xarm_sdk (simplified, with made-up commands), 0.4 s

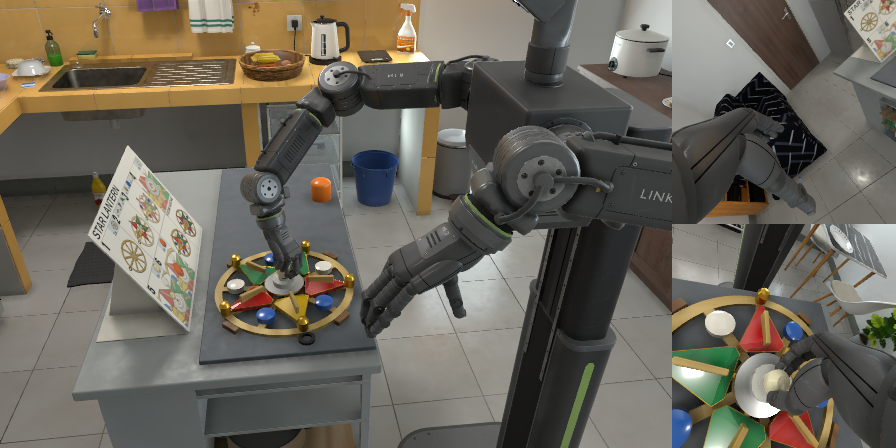R 505 -152 78, 21 -21 -95, -68 67 -30, 24, tips 12 20 104, 20 57 105, 5 57 105, -8 34 50, -17 33 46. L 358 432 426, 0 0 -100, -100 0 0, 81, tips 13 10 103, 18 -89 104, 3 -90 105, -11 -90 102, -24 -88 86. Base. Camera 488 894 830, -8 -85 -52, -99 10 0
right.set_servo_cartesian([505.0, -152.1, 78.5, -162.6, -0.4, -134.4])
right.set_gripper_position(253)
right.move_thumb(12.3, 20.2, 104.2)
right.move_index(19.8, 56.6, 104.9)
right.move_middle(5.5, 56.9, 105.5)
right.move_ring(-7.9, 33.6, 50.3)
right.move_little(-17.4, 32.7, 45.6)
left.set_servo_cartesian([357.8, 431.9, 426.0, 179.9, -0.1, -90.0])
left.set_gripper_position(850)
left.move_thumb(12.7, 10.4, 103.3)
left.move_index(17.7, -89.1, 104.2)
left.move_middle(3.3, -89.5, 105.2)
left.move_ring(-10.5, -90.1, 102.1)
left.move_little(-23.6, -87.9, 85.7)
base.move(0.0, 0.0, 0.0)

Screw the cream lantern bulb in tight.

right.set_servo_cartesian([507.1, -151.6, 77.8, -162.8, 0.0, -200.4])
right.set_gripper_position(97)
right.move_thumb(14.6, 43.6, 96.2)
right.move_index(18.9, 46.3, 101.9)
right.move_middle(4.6, 44.4, 100.9)
right.move_ring(-7.9, 34.5, 47.6)
right.move_little(-17.4, 33.7, 44.0)
left.set_servo_cartesian([358.0, 431.6, 426.0, 179.9, 0.0, -90.0])
left.move_thumb(12.6, 10.3, 103.3)
base.move(0.0, 0.1, 0.0)
